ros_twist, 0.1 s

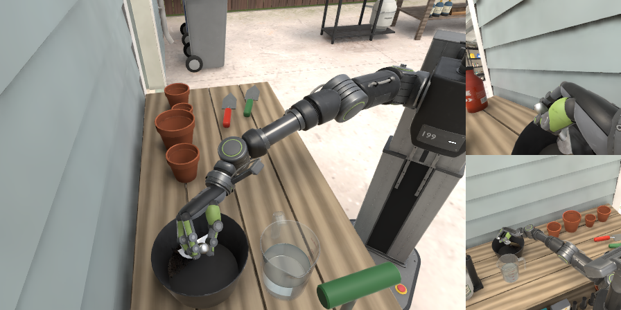R 760 -327 1046, 56 55 -63, 81 -53 25, 12, tips 16 34 113, 26 64 113, 7 62 114, -11 59 111, -28 61 99. Camera 986 -88 1558, -62 -44 -65, -57 82 -2

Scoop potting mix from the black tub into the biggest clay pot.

twist: {linear: {x: 0.015, y: 0.035, z: -0.038}, angular: {x: -0.38, y: 0.13, z: -0.01}}
gripper: {position: 0.000}
thumb: {thumb_x: 0.000, thumb_y: 0.000, thumb_z: 0.000}
index: {index_x: 0.000, index_y: 0.000, index_z: 0.000}
middle: {middle_x: 0.000, middle_y: 0.000, middle_z: 0.000}
ring: {ring_x: 0.000, ring_y: 0.000, ring_z: 0.000}
little: {little_x: 0.000, little_y: 0.000, little_z: 0.000}
